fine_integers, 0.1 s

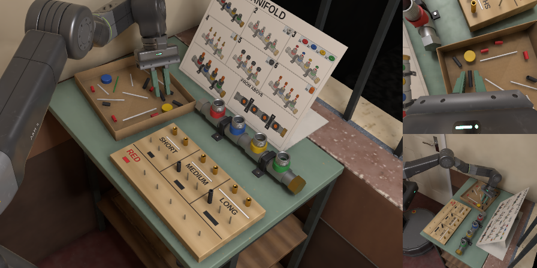R 751 59 30, -28 -34 -90, -77 63 0, 19. Base. Camera -67 -443 855, 63 29 -72, 47 -88 7
75135,5926,3004,11623,-24567,2670,1877,0,0,0

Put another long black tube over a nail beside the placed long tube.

75147,5969,2206,11632,-24578,2672,1877,1,-11,-2
